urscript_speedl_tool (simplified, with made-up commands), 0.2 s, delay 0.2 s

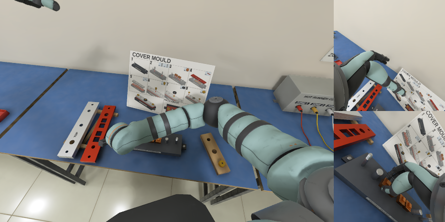R -119 536 296, -1 100 3, 11 -3 99, 16, tips 13 24 104, 19 54 105, 4 53 104. L -207 69 290, 61 52 60, 73 -7 -68, 81, tips 13 10 103, 18 -89 104, 3 -89 105. Base. Head -16 45. Camera 580, 2 77 63, 100 -3 0

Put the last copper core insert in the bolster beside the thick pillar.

right: speedl(in_tool([0.000, -0.001, 0.018, 0.00, 0.00, 0.00]), a=5)
right: rq_move(250)
right: set_thumb([0.000, 0.000, 0.000])
right: set_index([0.000, 0.000, 0.000])
right: set_middle([0.000, 0.000, 0.000])
left: speedl(in_tool([0.000, 0.000, 0.000, 0.00, 0.00, 0.00]), a=5)
left: rq_move(0)
left: set_thumb([0.000, 0.000, 0.000])
left: set_index([0.000, 0.000, 0.000])
left: set_middle([0.000, 0.000, 0.000])
set_base([0.000, 0.000, 0.00])
set_head([0.00, 0.00])
